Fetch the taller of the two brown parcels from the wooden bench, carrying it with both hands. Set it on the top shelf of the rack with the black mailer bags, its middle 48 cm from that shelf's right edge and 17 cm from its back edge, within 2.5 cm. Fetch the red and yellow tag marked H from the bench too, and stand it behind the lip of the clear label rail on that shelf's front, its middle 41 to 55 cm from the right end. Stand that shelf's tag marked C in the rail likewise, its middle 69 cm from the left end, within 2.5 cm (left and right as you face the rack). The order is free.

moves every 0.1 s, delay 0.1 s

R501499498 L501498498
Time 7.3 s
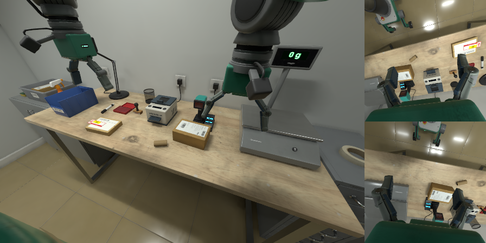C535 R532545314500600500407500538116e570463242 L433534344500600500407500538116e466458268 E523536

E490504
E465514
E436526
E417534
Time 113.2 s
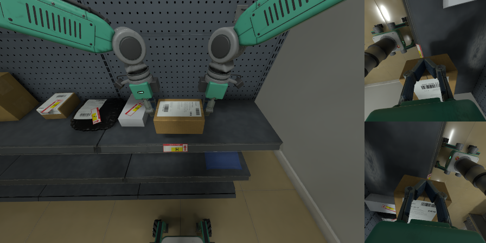C544 R523575337489599500500500400000e581473289 L475575337512599500499500600000e401489296 E500545

hold
hold
hold
hold
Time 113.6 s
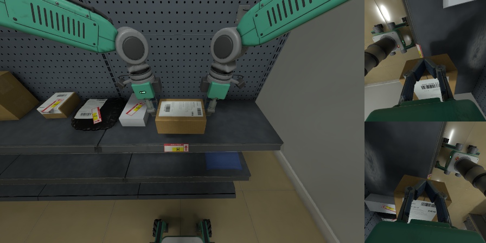C544 R524575337488599500500500400000e582473289 L477575337512599500499501600000e403489296 E500545

hold
hold
R492498501 L507497501 B500500500
R492500506 L506500506
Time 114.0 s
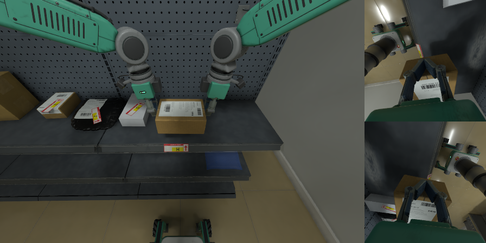C544 R524575337488599500500500400000e583473289 L477575337512599500499500600000e403489296 E500545

R491505514 L506504514
R490510522 L505509522
R489514529 L504513529
R489516533 L504516533
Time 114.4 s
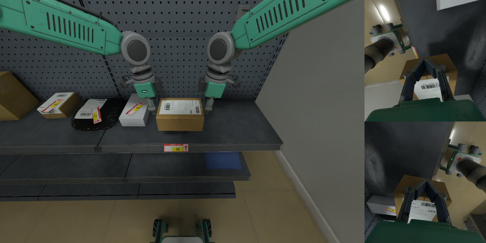C544 R523580346488599499500499400000e580480295 L476580346512599499499501600000e405494300 E500545

R489517535 L504517535
R488517536 L504517536
R488518535 L504517535
R488518533 L504517533
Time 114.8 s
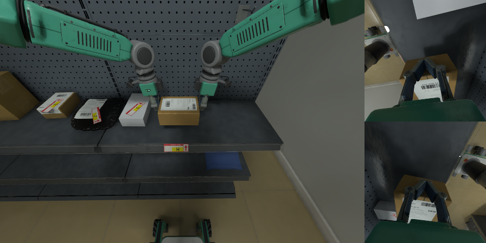C544 R521588362488599499500499400000e575493304 L474589361512599499499501600000e410503306 E500545

R488518528 L505517528
R489519520 L505518521
R490519512 L507518512
R491518504 L508517505
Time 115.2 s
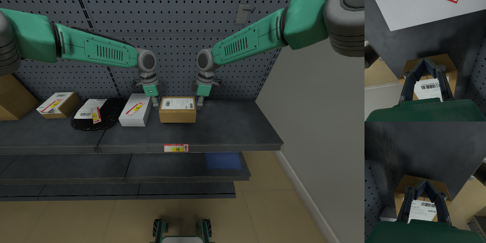C544 R520596371488599499500499400000e571502308 L472597371512599499499501600000e414510309 E500545

R492515500 L509514500
R492512497 L510510498
R492506497 L510506498
R492503497 L510502498
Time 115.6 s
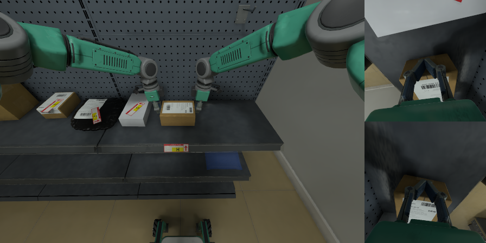C544 R520603372488599500500500400000e570507310 L472603372512599500499500600000e416515311 E500545

hold
hold
hold
R493497498 L507497497
R495497498 L505497497
